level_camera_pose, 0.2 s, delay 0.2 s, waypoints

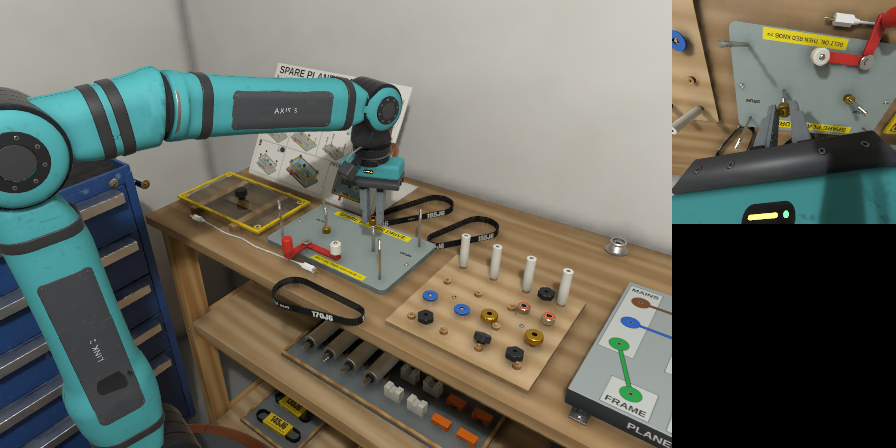R 49 519 892, 0 100 0, -94 0 34, 17. Camera 612, -2 51 86, 100 5 0
R512630473500600500406500534017

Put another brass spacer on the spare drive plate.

R512636473500600500406500534000
